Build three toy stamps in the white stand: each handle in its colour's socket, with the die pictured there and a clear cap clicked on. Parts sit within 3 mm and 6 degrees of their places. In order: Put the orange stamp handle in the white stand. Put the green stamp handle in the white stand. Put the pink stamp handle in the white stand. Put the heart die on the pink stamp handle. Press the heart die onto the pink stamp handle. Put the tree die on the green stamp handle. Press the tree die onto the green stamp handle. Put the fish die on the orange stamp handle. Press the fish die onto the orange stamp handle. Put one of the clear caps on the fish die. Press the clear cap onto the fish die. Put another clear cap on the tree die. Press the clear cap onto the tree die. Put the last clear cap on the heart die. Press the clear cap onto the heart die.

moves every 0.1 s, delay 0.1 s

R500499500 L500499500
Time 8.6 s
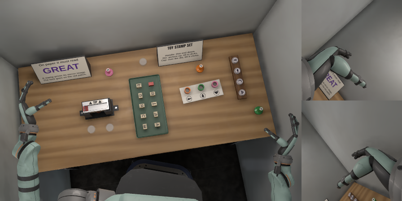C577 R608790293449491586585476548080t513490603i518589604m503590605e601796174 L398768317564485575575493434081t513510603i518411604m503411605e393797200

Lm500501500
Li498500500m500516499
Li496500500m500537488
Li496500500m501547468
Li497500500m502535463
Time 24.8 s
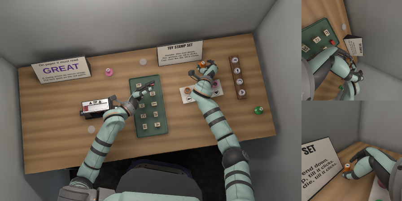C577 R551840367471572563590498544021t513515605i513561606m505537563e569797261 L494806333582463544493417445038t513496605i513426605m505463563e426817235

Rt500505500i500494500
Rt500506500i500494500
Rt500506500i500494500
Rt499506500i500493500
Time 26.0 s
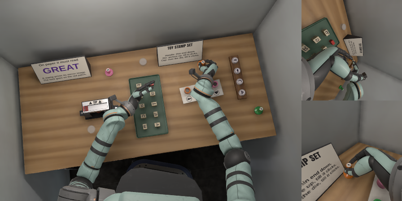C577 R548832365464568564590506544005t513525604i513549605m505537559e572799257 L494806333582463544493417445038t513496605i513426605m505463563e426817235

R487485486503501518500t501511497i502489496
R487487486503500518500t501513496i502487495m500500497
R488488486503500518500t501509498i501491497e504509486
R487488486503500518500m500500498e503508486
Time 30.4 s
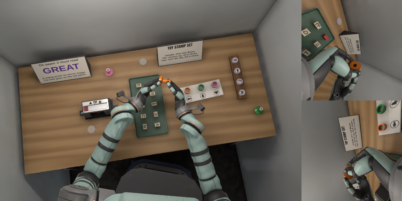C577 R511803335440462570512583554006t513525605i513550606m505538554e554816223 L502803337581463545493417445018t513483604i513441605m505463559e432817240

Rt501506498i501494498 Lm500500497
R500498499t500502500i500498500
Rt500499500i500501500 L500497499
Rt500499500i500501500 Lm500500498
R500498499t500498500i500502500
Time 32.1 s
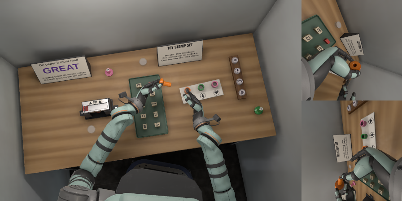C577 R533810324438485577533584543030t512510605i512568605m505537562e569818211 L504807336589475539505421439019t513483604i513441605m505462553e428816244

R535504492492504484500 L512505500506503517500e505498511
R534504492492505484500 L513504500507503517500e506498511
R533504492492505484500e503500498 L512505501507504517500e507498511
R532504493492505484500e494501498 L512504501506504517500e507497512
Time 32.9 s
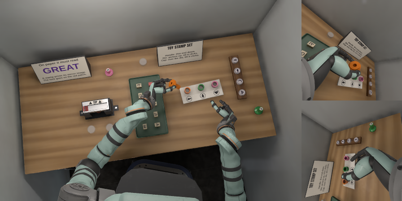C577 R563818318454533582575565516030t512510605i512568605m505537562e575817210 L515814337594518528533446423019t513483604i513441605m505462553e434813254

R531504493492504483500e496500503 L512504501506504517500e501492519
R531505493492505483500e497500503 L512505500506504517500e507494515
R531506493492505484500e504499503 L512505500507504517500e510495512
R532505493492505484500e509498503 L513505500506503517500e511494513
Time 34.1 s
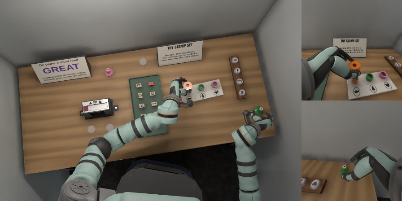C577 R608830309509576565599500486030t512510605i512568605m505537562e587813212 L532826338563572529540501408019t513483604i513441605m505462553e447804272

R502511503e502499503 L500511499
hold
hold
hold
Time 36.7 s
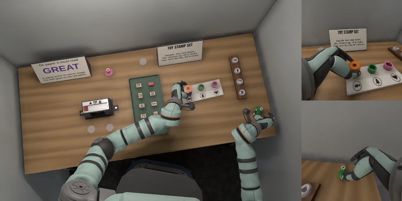C577 R609836312512576564599497485026t512512605i512566605m505537562e587812214 L532838338563573528540501408019t514483604i512440605m505462553e448805270

R500509508t500504500i500495500 Lt500502500i500499500
R500506506t500505500i500495500 Lt500502500i500498500
R500503504i500495500 Lt500502500i500498500
R500501501t500505500i500495500 L499497499t500508500i500491500m500501503
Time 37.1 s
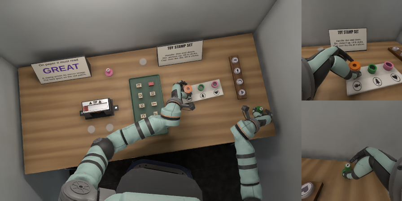C577 R610840315512576564599497485018t513517605i513560605m505537562e587812217 L532838338563573528540501408023t513486604i512438605m505462553e448805270

Rt500505500i500495500 L499495499t500510500i500488500m500501506
Rt500505500i500495500 L496486498m500501506
Rt500505500i500495500 L493476497499500499500m500500505e491500502
Rt500505500i500495500 L489471496497499493500m500500504e487501500
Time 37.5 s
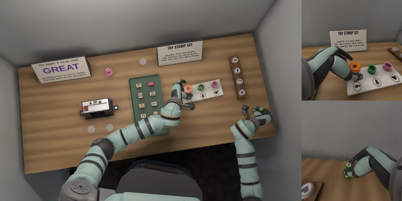C577 R610840315512576564599497485010t513523605i513555605m505537562e587812217 L531834337563573528540501408037t513495604i512426605m505464559e446805270

Rt500506500i501495500 L487472495496497488500e485504495
Rt500502499i500498499 L488479495495496485500
R499496499t500507498i501493498m500500499 L490488496494496483500
R498487500500499501500t501512496i502488496m500500497 L491491497494496482500
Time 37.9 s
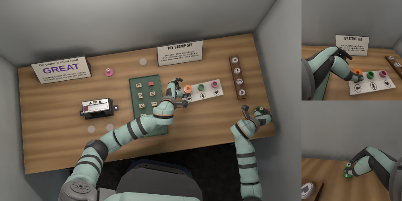C577 R610840315512576564599497485006t513525605i513552605m505537562e587812217 L527824336574562526542486410039t513496604i512426605m505463562e440808267

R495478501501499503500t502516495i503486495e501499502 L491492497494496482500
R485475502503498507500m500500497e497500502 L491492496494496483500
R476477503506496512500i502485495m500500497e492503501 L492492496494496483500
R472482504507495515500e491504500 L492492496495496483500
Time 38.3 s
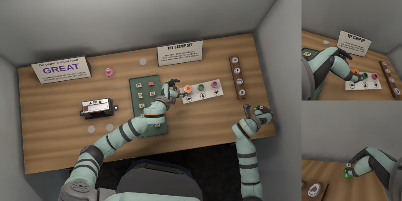C577 R605832316504575566599506487005t513527604i514551605m505537559e585813217 L524820335587543525541466415039t513496604i512426605m505463562e435810262

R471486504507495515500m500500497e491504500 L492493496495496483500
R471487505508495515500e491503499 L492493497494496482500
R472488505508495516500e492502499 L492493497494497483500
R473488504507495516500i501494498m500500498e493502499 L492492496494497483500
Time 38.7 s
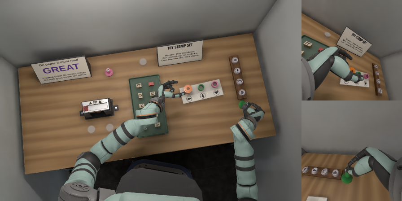C577 R592826319483565574596529497000t514534603i514542603m506537556e581814217 L521817334594522528535448422039t513496604i512426605m505463562e432812256

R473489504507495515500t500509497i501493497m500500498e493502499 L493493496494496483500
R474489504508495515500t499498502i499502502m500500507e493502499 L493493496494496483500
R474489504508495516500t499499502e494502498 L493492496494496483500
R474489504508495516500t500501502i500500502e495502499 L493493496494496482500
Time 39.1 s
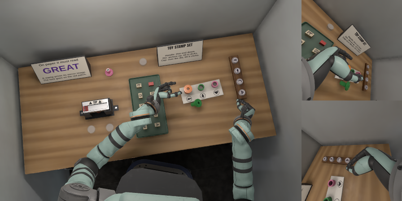C577 R580821322463549579586551508000t513533604i514544605m506536558e578815216 L517813332595500532524433429039t513496604i512426605m505463562e431814250

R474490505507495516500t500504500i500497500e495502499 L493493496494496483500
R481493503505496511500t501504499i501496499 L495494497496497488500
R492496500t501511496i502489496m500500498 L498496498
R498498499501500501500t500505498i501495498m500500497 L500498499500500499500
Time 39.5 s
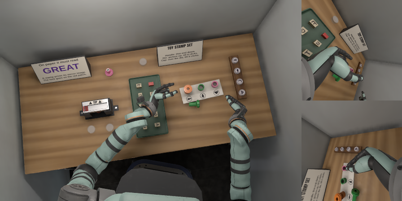C577 R570817324451534580574565518000t513534605i514544606m506537562e576816215 L515811331591484537512424436039t513496604i512426605m505463562e431816246

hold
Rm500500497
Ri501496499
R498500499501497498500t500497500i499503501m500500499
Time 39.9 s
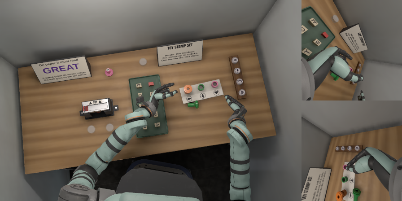C577 R570817324451533580574565518000t512535604i514543605m506537558e576816215 L515811331591483537512424436039t513496604i512426605m505463562e431815246

R496501499502493496500t500482502i499518502m500500503
R495503499502489495500t500471500i498529500m500500505
R495505500503486494500t500473500i499527499
R494505500504485493500
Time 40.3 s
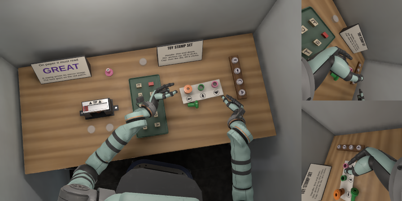C577 R568819324443535575575560529022t512515606i513564607m506537561e582814214 L515810331591483537512424436039t513496604i512426605m505463562e431815246

R493504500504484492500t500493499i500506499
R493504500503484492500
R493504500503484492500
R493505500504484492500
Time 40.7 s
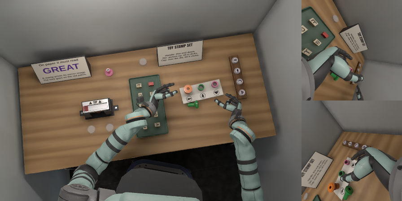C577 R565822324431539561572549550038t512504605i512575606m506537563e591811214 L515811331591483537512424436039t513496604i512426605m505463562e431815246

R493504500504484492500
R493504500504484492500e524485507
R493504500503484492500e523484509
R494504500503484492500
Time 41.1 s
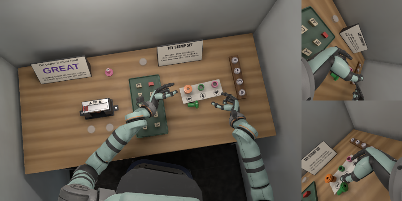C577 R562825324424545546563537569039t512504604i512575606m506537563e600805216 L515810331591483537512424436039t513496604i512426605m505463562e431815246

R493504500504484492500
R493504500504484492500
R493504500503484492500
R492503500503484492500
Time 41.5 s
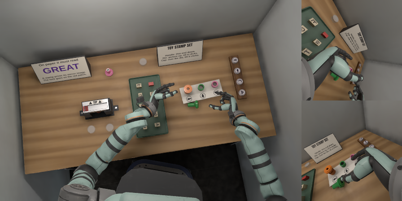C577 R559828324420553529548526584039t512504604i512575606m506537563e607799221 L515811331591483537512424436039t513496604i512426605m505463562e431815246

R492503500503484492500
R492504500503484492500
R492504500504484492500
R491504500504484492500
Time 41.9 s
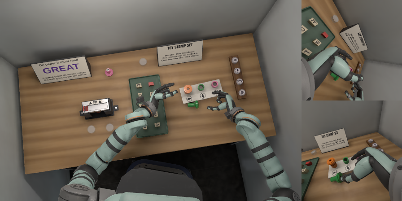C577 R556830323422562513529517594039t512504604i512575606m506537563e611793228 L515811331591483537512424436039t513496604i512426605m505463562e431815246

R491504500503484492500
R490506500503485492500
R489509500503486493500
R488514499502490495500
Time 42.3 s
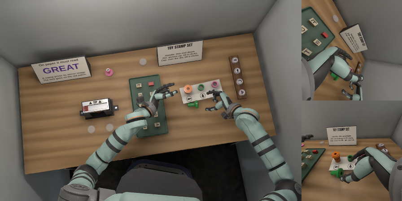C577 R552834323429570499508510599039t512504604i512575606m506537563e611790235 L515811331591483537512424436039t513496604i512426605m505463562e431815246

R490516499501495497500
R493510499501498499500
hold
hold
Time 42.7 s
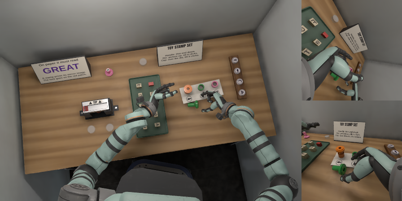C577 R549840323432573495500508600039t512504604i512575606m506537563e608792236 L515811331591483537512424436039t513496604i512426605m505463562e431815246

hold
R495503498t500506500i500497500 L499498499t500494500i501504500
R491507498
R490509499i500497500 L499498499i500504500
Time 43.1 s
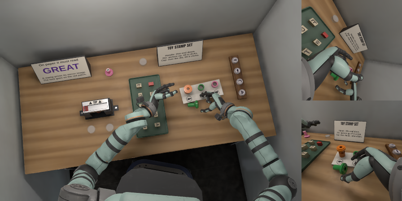C577 R547842323432573495500508600034t512508604i512573606m506537563e607793236 L515810331591483537512424436034t513492604i513429605m505463562e431815246

R491509499t500504500i500497500 Li500502500
R492506498t500504500i500496500 Lt500493500i500507500m500500499
R495503498 Lt500499500i500502500m500500501
R497501499t500503500i500496500 L500497499t500493500i500507500m500500499
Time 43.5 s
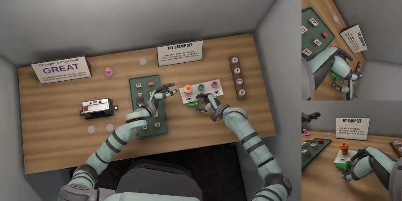C577 R544845323432573495501508600027t512512604i513569606m506537563e604795237 L515810331591483537512424436026t513487604i513434605m505463562e431815246

Rt500503500i500495500 L498496499t500502500i500498500m500500501
Rt500504500 L492489498500500501500
Rt500504500i500495500 L484483497500500503500e494500497
Rt500504500i500494500 L474487500500499508500e492500497
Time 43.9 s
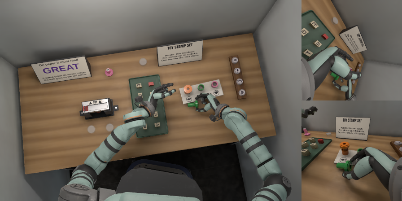C577 R544845323432573495501508600022t513516605i513565606m506537563e604795237 L512806331592485537514425436028t513488604i513432605m505464563e429815246

Rt500499500i500493500 L467496505499498514500
Ri500496500 L466502508499498517500
R500497500t501506499i501494499m500500499 L467506510500498517500
R500487500500500499500t501513498i501491498m500500497 L468508510500498518500
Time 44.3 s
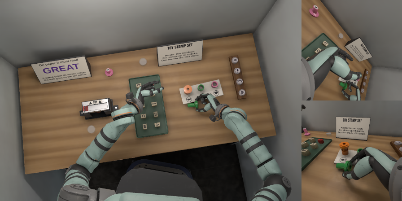C577 R544845323432573495501508600021t513515605i513560606m506537562e604795237 L498808335592507540533430437029t513489604i513432605m505463563e422813248

R499476501500500496500t501510499i501495499 L469508509499497518500
R499476503500500490500i501494498m500500497 L470507509499497518500e484491511
R500481507500500485500t501509498i501491498m500500497 L471507509499498518500
R499486509501500483500t500507498i500492498 L470508510499498518500
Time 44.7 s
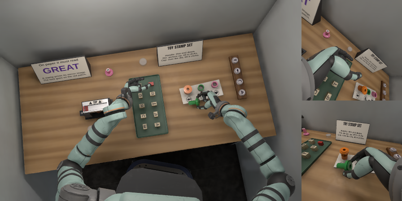C577 R544837325442582495502508600018t513517605i513561605m506537558e606791240 L484813339585532543553441439029t513489604i513432605m505463563e415810252

R499489509501500482500t500506499i500493499m500500497 L470508510499498518500
R499491509501500481500 L471507509499497518500
R500491508501500481500m500500498 L472507509500497518500
R499491508501500481500t501507499i501494499m500500498 L472507509500498518500e490491509
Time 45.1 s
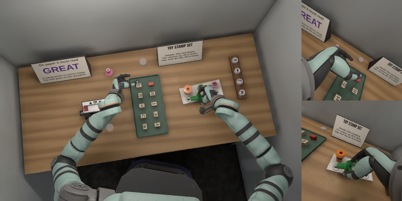C577 R545833329467594496504506600019t512517604i512560605m506537556e603788248 L471817344571554545569458441029t513489604i513432605m505463563e411807256

R499492507501500481500 L471508509499498518500e490491510
R499492508501500481500 L471508509499497518500e493492509
R499492508501500482500 L471508509499497518500
R499492508501500482500t501508499i501493499 L471508510499498518500
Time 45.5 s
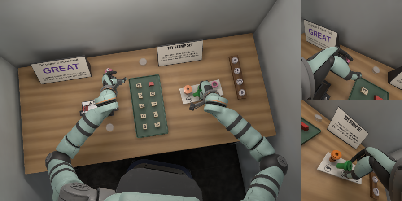C577 R545831333495600497505503600019t513517604i513560605m506537554e598786256 L457822349552571547580478444029t513489604i513432605m505463563e407803259

R500493507501501481500t501507499i501494499 L471510510499498518500
R499493507501501481500t501508499i501493499 L472512510500498518500
R499492508501500482500t500507499i500494499 L475514510500498516500e496493508
R499493508501500482500 L485517509500498510500
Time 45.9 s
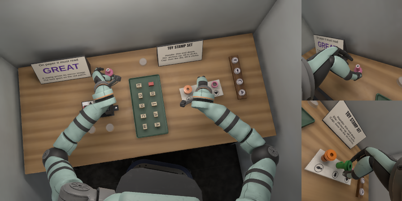C577 R546828337523597498507501600019t513517604i513561606m506537554e590784264 L444828354531583547585499447029t513489604i513432605m505463563e405800262

R500494508501500481500 L495518506500499504500
R501495508501500482500 L500510503500500501500
R500498507501500483500i501493499 L501502500
R500507504500500488500
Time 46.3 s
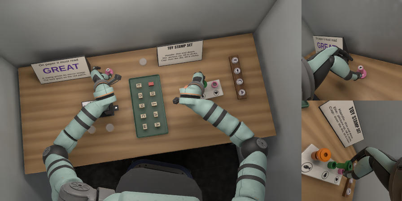C577 R547827341548588498507498600019t513517604i512561606m506537554e581782269 L443834356527584547585502447029t513489604i513432605m505463563e406800263

R500514501500500494500
R501511500
hold
hold
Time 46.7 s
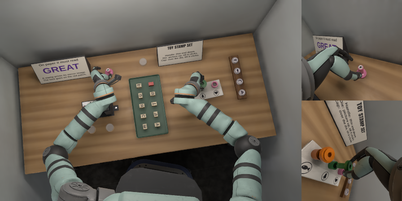C577 R547831342553585498507498600019t513517604i513561606m506537554e578783270 L443834356527584547585502447029t513489604i513432605m505463563e406800263

hold
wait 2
R501499498
L501498499
hold
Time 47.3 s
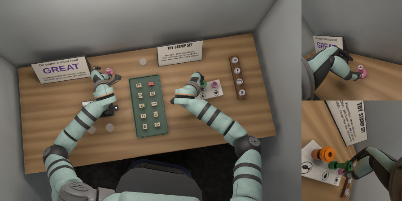C577 R547831342553585498507498600019t513517604i513561606m506537554e578783270 L443834356527584547585502447029t513489604i513432605m505463563e406800263

hold
hold
R501499497501500502500
R501501496502500504500
R501504497501500503500
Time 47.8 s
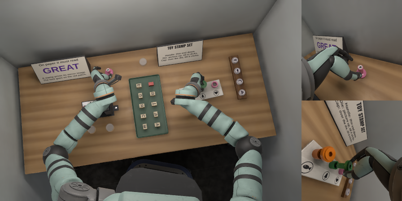C577 R547832341550586499507497600019t513517604i513561606m506537554e580784269 L443834356527584547585502447029t513489604i513432605m505463563e406800263

R501506499
R501507499500500501500
R500508499
R500508499e498499502
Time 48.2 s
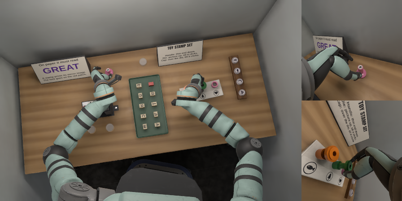C577 R547836341549587499507497600019t513517604i513561606m506537554e579785268 L443834356527584547585502447029t513489604i513432605m505463563e406800263

R501507499
R501503499
hold
hold
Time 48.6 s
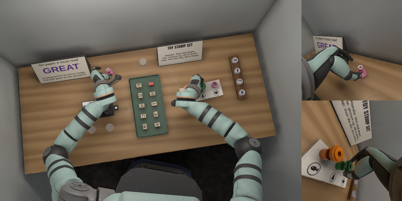C577 R547838341549587499507497600019t512517604i513561606m506537554e579785269 L443834356527584547585502447029t513489604i513432605m505463563e406800263

Rt501505499i501495499 L502503502500500501500t500497500i500503500
R501498499t500502500i500498500 L504508505t500495500i500505500
Rt500499500i500501500 L505510506t500495500i500505500
Rt500499500i500501500 L504509505t500495500i500505500
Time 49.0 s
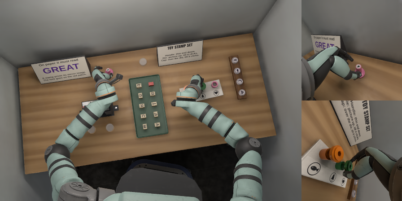C577 R547838341549587499507497600020t512516605i512562606m506537554e579785268 L444838358527584547585503447023t513485604i513436605m505463563e408801265

Rt500498500i500502500 L503506504i500505500
Rt500497500i500502500 L502504502t500496500i500505500
R500497498t500494500i500506500m500500501 Lt500496500i500506500
R500495498t500490500i500510500m500500504 Li500506500
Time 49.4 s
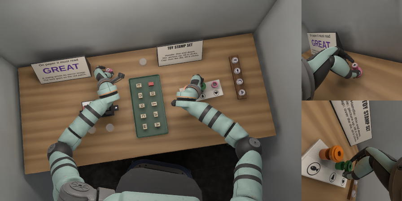C577 R547837341549587499507497600025t512513605i512565606m506537554e579785268 L445840360527584547585503447016t513481604i513442606m505463563e410801266

R498486499t500491500i500510500m500500505 L500499499t500496500i500506500
R496476499500501501500m500500505 Lt499496500i500506500
R496470497500503506500m500500504 Lt499496500i500506500
R497471496501506511500t501499500m500500503 Lt500496500i501506500
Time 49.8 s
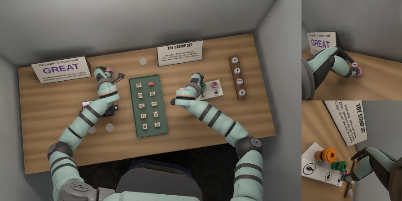C577 R546829341546589498509497600038t512505605i512574606m506537560e580784269 L445840360527584547585503447008t513477605i513449606m505463563e410801266

R499479495501508514500e509498498 Lt500499500i500503499
R502488494500508516500 L501496499t501494498i501507497m500500499
R503493495500508517500 L503486499500500499500t501488496i502512495m500500497e498497503
R502494495501509516500 L506476497500500497500t502484495i503514495e497496503
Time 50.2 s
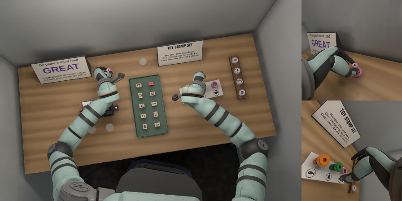C577 R545823339523597495521500598039t513504605i512574606m506537562e585784266 L445838360527584547585502447007t513476604i513451605m505463562e409800266

R502493495501509516500 L516474494500501491500i502513495m500500497
R502493495500509517500 L526477490499502485500i502514495m500500497
R503494495500509517500 L531482488499502482500
R503495495501508516500 L532486489499502482500m500500497e507506497
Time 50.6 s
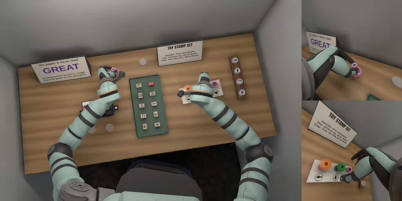C577 R545821337497600495534506594039t513504605i512574606m506537562e589786262 L455829356544578545583485446006t513476604i514451605m505463558e410802264

R502495495501508516500 L532487490499502482500e506505497
R502495496500509517500 L530488489499502482500e507505496
R502495496500509517500 L529488489499502481500m500500498e507506495
R502496495501508516500 L529488489500502481500e507506495
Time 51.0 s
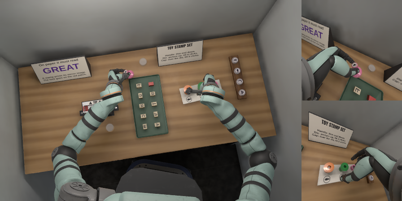C577 R545819336472596498544515589039t513504605i512574606m506537562e592789257 L470823351565563542574462444006t513476604i514451605m505463556e413804263

R502496495501508516500 L530488489500502481500e508506495
R502495495501509517500 L529489490499502482500m500499498
R502496495500509517500 L529489490499502482500
R502497495500508516500 L529489489499502481500
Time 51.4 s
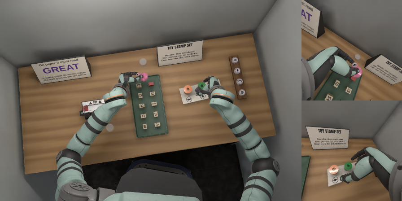C577 R545817334449586504550526583039t513504605i512574606m506537562e595793251 L483818347581543540559442443006t513476604i514451605m505462553e418807260

R501497495501508516500 L529490489499502481500
R501496495501509516500 L530489490499502482500
R501496496501509517500 L530489490500502482500e511505495
R501497496501508517500 L530490489500502481500
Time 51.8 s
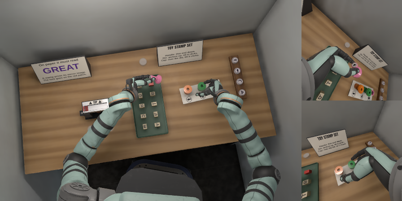C577 R545816333430570514552537577039t513504605i512574606m506537562e596798244 L497813343591519537538428443006t513476604i514451605m505462553e423810257

R500497495500508516500 L530490489499502481500
R500497495500509516500 L530489489499502482500
R501497495501509517500 L531489489499502482500
R501497495501509517500 L533489489499502482500
